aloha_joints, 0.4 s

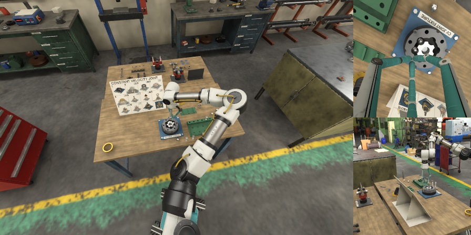R joints 50 130 -62 123 109 -69 -29, 219 -638 121, -1 0 -100, 91 42 -1, 4, tips 0 -8 199, 8 5 200, -7 4 199. Torso joints 313. Base. Head -76 56. Camera 55 -73 987, 13 -54 -83, -97 -24 0
[0.871, 2.275, -1.087, 2.145, 1.895, -1.210, -0.501, 0.03, 0.000, -0.008, 0.199, 0.008, 0.005, 0.200, -0.007, 0.004, 0.199, 0.313, 0.000, 0.000, 0.000, -1.325, 0.977]

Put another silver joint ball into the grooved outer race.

[0.869, 2.273, -1.080, 2.150, 1.893, -1.212, -0.491, 0.02, 0.000, -0.009, 0.200, 0.007, 0.005, 0.199, -0.007, 0.004, 0.199, 0.313, -0.053, -0.018, -0.072, -1.325, 0.977]
